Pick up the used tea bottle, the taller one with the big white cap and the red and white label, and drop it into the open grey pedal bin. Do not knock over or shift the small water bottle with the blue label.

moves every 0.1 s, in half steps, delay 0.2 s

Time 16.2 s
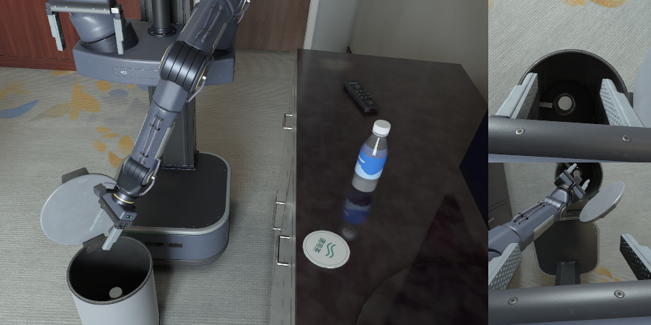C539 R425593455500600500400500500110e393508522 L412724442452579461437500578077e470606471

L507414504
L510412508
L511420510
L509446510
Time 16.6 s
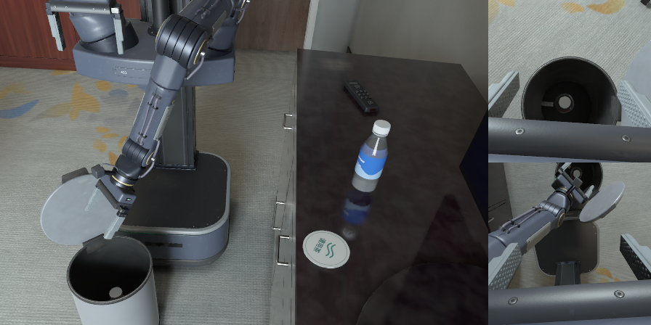C539 R425593455500600500400500500110e393508522 L413707443452579461437500578110e469591469

L506470507
L503486503
hold
hold
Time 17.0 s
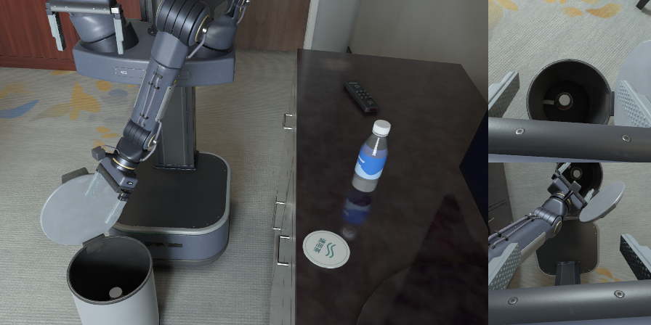C539 R425593455500600500400500500110e393508522 L415697444452579461437500578110e471577469

hold
hold
hold
hold
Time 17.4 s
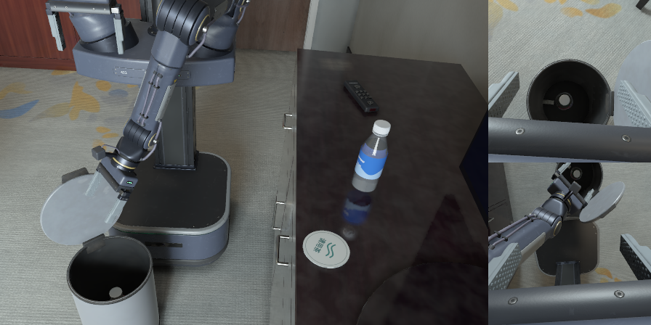C539 R425593455500600500400500500110e393508522 L415697444452579461437500578110e471577469

hold
hold
hold
hold
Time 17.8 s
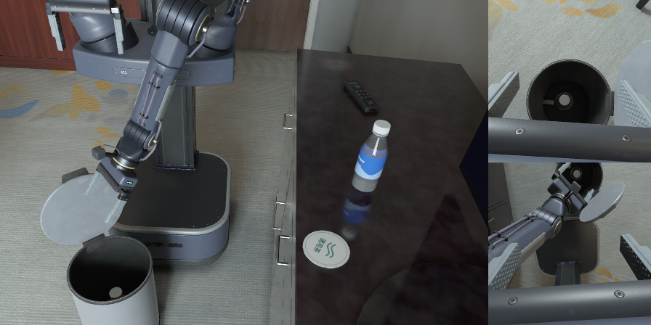C539 R425593455500600500400500500110e393508522 L415697444452579461437500578110e471577469

done
